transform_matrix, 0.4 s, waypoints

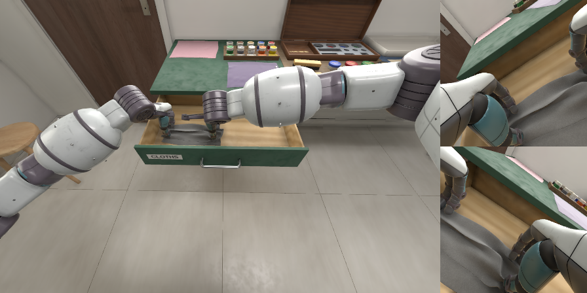R 747 37 702, 1 0 -100, 100 0 1, 33, tips 21 31 153, 30 84 155, 6 85 154. L 759 237 702, 1 0 -100, -100 0 -1, 33, tips 21 -31 153, 30 -85 155, 6 -85 154. Base. Camera 252 1 1224, 62 1 -79, 2 -100 0
right matrix: 0.003 1.000 0.009 0.747 1.000 -0.003 -0.004 0.037 -0.004 0.009 -1.000 0.702; gripper: 0.033; thumb: 0.021 0.031 0.153; index: 0.030 0.084 0.155; middle: 0.006 0.085 0.154
left matrix: 0.000 -1.000 0.010 0.759 -1.000 0.000 -0.003 0.237 0.003 -0.010 -1.000 0.702; gripper: 0.033; thumb: 0.021 -0.031 0.153; index: 0.030 -0.085 0.155; middle: 0.006 -0.085 0.154
base: 0.000 0.000 0.000

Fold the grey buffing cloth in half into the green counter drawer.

right matrix: 0.003 1.000 0.009 0.747 1.000 -0.003 -0.004 0.037 -0.004 0.009 -1.000 0.699; thumb: 0.021 0.031 0.154; index: 0.030 0.085 0.155
left matrix: 0.000 -1.000 0.010 0.759 -1.000 0.000 -0.003 0.237 0.003 -0.010 -1.000 0.699; thumb: 0.022 -0.031 0.154
